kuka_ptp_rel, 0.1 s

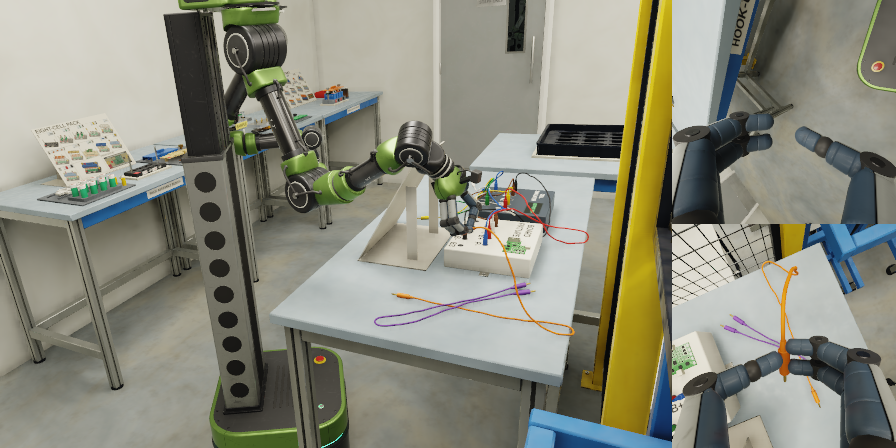R joints 42 17 105 38 -92 97, 535 -552 1044, 29 -31 -91, -73 -68 0, 3, tips 0 -10 127, 12 10 130, -12 11 130. L joints -1 -43 135 0 -99 1, 258 219 896, 55 0 -84, -84 1 -55, 21, tips 0 20 130, 12 -18 131, -12 -18 131. Torso joints 704. Base. Camera 227 -1622 1505, 1 93 -36, 100 -4 -7

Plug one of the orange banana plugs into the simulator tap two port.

R: PTP_REL {A1 -0.89, A2 0.95, A3 0.17, A4 -0.32, A5 1.52, A6 -1.15}
R: GRIP(0.0)
